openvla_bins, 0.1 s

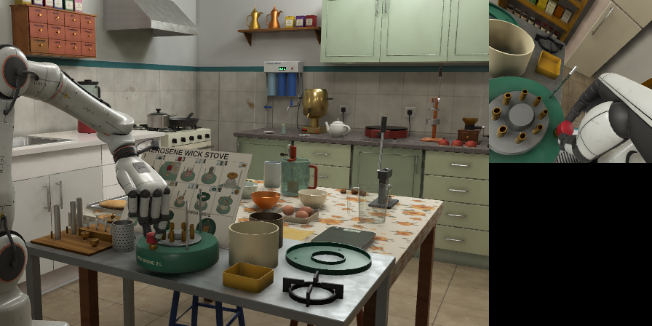R -235 174 1318, 0 99 16, 68 12 -73, 12, tips 21 43 176, 22 90 178, 9 64 89, -14 60 80, -31 59 72. Base. Camera 483, 1 -99 -15

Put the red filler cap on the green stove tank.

128 130 128 128 128 128 0 128 128 128 128 128 128 128 128 128 128 128 128 128 128 128 128 128 128
